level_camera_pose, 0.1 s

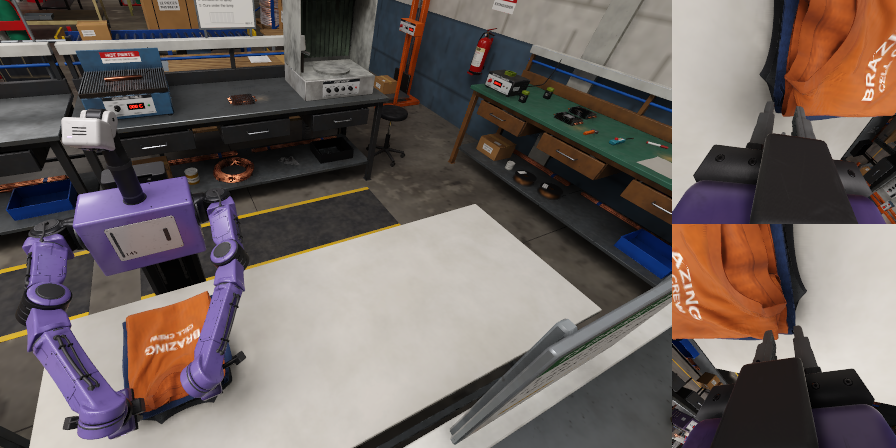R -468 976 291, -15 94 31, 40 34 -85, 28. L -286 976 378, -14 94 31, -40 -34 85, 28. Base. Camera 1909, 5 67 74, 100 -7 0
R383744323485594531540534415028 L428744344486594531460466585028 B500500500

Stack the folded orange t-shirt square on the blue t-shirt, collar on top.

R384739320490597522542524412028 L430739342490597522459476588028
